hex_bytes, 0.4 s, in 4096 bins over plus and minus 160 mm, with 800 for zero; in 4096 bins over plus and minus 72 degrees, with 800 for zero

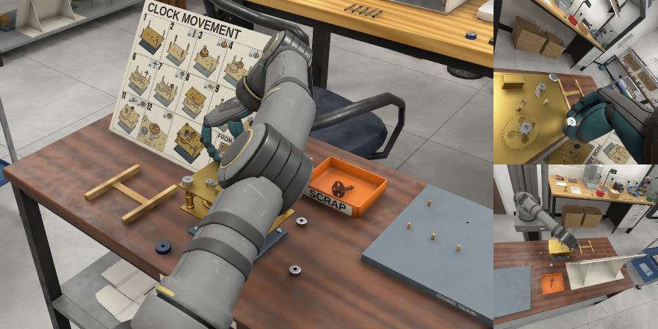R -45 584 870, 1 100 0, -98 0 18, 14, tips 13 25 104, 20 50 105, 5 52 105. Base. Camera 702, 0 57 82, 100 1 0

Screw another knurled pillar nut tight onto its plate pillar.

7F78027FE80380291CFFF7FE8497F08017D27F78017D97F6800800800
